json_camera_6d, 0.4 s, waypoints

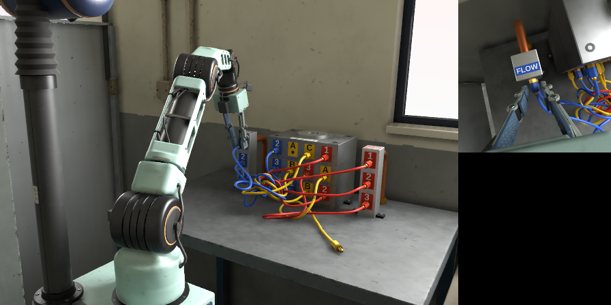R 31 -35 1453, 18 87 47, 82 13 -55, 30. Base. Camera 474, 0 -97 -23
{"arm": {"position": [0.031, -0.035, 1.453], "rotation": [0.539, -0.481, 0.691, 0.824, 0.129, -0.552], "gripper": 0.030}, "base": [0.000, 0.000, 0.000]}

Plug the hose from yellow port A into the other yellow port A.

{"arm": {"position": [0.028, -0.073, 1.414], "rotation": [0.638, -0.429, 0.640, 0.748, 0.149, -0.646], "gripper": 0.034}, "base": [0.000, 0.000, 0.000]}
